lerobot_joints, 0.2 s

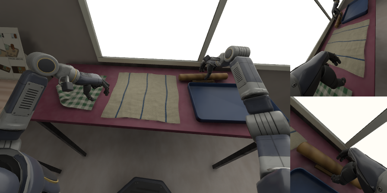R joints 26 73 -45 43 48 -63 -5, 741 -278 834, 7 1 -100, 99 16 7, 55, tips 15 13 124, 24 83 126, 6 82 125, -10 40 65, -22 39 59. L joints 68 65 -59 103 82 -89 -20, 460 269 872, 0 0 -100, -71 71 0, 50, tips 15 -14 124, 24 -79 125, 6 -79 125, -10 -40 67, -21 -39 60. Torso joints 426. Base. Camera 112 10 1285, 66 8 -74, 12 -99 0
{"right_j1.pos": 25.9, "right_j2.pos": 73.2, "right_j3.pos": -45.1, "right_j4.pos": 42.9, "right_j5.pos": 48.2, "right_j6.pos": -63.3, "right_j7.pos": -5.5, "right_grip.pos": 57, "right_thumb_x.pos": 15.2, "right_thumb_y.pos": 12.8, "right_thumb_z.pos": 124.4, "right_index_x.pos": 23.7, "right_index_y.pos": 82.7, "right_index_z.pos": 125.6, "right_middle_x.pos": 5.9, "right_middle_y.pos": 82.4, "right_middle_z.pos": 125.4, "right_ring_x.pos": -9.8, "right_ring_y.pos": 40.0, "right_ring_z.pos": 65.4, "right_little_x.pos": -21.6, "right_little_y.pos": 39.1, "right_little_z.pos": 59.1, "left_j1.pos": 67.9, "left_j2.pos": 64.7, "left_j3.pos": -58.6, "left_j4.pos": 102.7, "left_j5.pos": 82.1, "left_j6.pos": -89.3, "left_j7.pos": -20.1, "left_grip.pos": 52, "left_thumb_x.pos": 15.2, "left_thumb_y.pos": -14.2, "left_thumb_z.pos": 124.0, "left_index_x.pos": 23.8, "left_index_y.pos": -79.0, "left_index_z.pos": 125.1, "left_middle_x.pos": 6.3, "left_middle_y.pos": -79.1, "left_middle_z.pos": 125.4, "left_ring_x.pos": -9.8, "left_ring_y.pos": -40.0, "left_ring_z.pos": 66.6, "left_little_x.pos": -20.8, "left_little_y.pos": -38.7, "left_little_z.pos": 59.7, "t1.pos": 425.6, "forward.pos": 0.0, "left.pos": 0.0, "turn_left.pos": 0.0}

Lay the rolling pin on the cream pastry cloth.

{"right_j1.pos": 26.2, "right_j2.pos": 71.7, "right_j3.pos": -45.9, "right_j4.pos": 43.0, "right_j5.pos": 48.3, "right_j6.pos": -61.7, "right_j7.pos": -5.6, "right_grip.pos": 50, "right_thumb_x.pos": 15.2, "right_thumb_y.pos": 19.8, "right_thumb_z.pos": 123.4, "right_index_x.pos": 23.7, "right_index_y.pos": 77.7, "right_index_z.pos": 124.6, "right_middle_x.pos": 5.9, "right_middle_y.pos": 77.4, "right_middle_z.pos": 124.4, "right_ring_x.pos": -9.8, "right_ring_y.pos": 40.0, "right_ring_z.pos": 64.4, "right_little_x.pos": -20.6, "right_little_y.pos": 39.1, "right_little_z.pos": 58.1, "left_j1.pos": 67.9, "left_j2.pos": 64.7, "left_j3.pos": -58.6, "left_j4.pos": 102.7, "left_j5.pos": 82.1, "left_j6.pos": -89.3, "left_j7.pos": -20.1, "left_grip.pos": 52, "left_thumb_x.pos": 15.3, "left_thumb_y.pos": -14.1, "left_thumb_z.pos": 124.0, "left_index_x.pos": 23.8, "left_index_y.pos": -79.0, "left_index_z.pos": 125.1, "left_middle_x.pos": 6.2, "left_middle_y.pos": -79.3, "left_middle_z.pos": 125.8, "left_ring_x.pos": -9.9, "left_ring_y.pos": -40.1, "left_ring_z.pos": 66.7, "left_little_x.pos": -21.0, "left_little_y.pos": -39.0, "left_little_z.pos": 59.7, "t1.pos": 425.4, "forward.pos": 0.0, "left.pos": -0.1, "turn_left.pos": 0.0}
